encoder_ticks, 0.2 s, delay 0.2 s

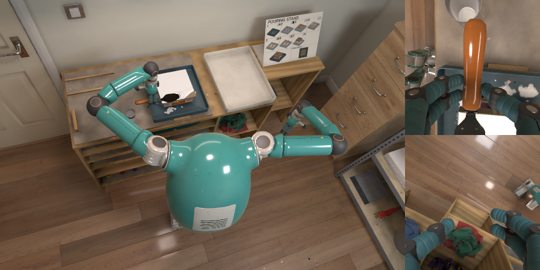R joints 120 126 -124 116 93 -65 -125, 303 -528 39, 1 1 -100, -71 70 0, 48, tips 0 -33 145, 12 32 146, -12 32 146. L joints 92 76 -59 111 -83 99 72, 454 255 145, -5 5 -100, 97 25 -4, 20, tips 0 18 145, 12 -19 146, -12 -18 146. Torso joints 424. Base. Camera -438 237 1476, 44 -16 -88, -11 -99 13
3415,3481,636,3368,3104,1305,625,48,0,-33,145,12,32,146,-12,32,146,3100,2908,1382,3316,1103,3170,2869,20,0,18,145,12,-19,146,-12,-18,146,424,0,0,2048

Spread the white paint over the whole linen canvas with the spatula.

3415,3481,636,3367,3104,1306,625,48,0,-33,145,12,32,146,-12,32,146,3139,2799,1367,3272,1087,3191,2935,5,0,-4,134,12,0,138,-12,0,139,424,0,0,2048
